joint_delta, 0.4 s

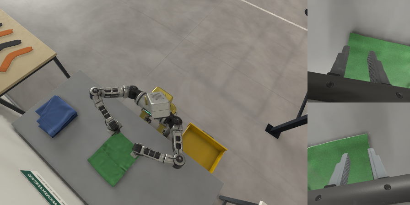R joints 111 41 -99 117 106 -87 -12, 371 -130 860, 0 0 -100, -100 7 0, 34. L joints 107 38 -96 111 104 -89 -21, 392 120 860, 0 0 -100, 100 -7 0, 34. Torso joints 241. Base. Camera 507 267 2217, -37 -21 -91, -61 79 6

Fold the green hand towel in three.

R487499494503485510504500 L488500494504487510503500 B500500500
